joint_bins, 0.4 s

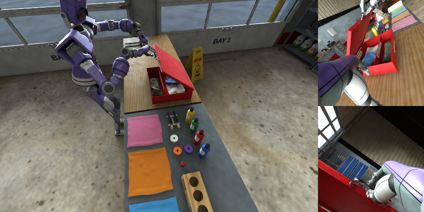R joints 40 36 -32 129 -12 -65 51, 535 -153 1194, 77 0 -63, 63 0 77, 0, tips 16 45 122, 22 53 124, 5 51 124, -12 54 122. L joints 72 62 -63 96 101 -57 -36, 482 218 1062, 5 -9 -99, -50 86 -10, 53, tips 15 0 125, 15 -94 125, 6 -43 75, -10 -40 66. Torso joints 530. Base. Camera 403 -1125 1734, 10 64 -76, 98 -18 -2

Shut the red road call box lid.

116 130 128 133 118 132 132 0 128 128 128 128 127 127 128 128 128 128 128 128 128 128 128 128 128 128 128 141 128 128 128 128 128 128 128 128 128 128 128 128 128 128 128 128
